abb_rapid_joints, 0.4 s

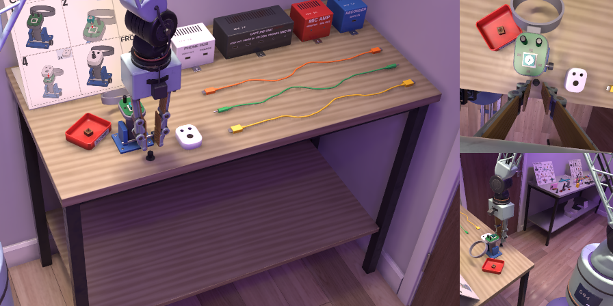R joints 68 34 126 0 20 -69, 253 -560 70, 0 0 -100, 0 -100 0, 29. Torso joints 144. Base. Camera -1044 -53 1342, 63 -36 -69, -43 -90 7
MoveAbsJ [68.4,34.1,126.1,0.3,19.8,-68.9], vmax, fine, tool0;
g_MoveTo 29.1;
Set_torso [144.3];
Set_base [0.0,0.0,0.0];

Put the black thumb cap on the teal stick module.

MoveAbsJ [68.4,36.6,126.7,0.3,16.7,-68.9], vmax, fine, tool0;
g_MoveTo 28.0;
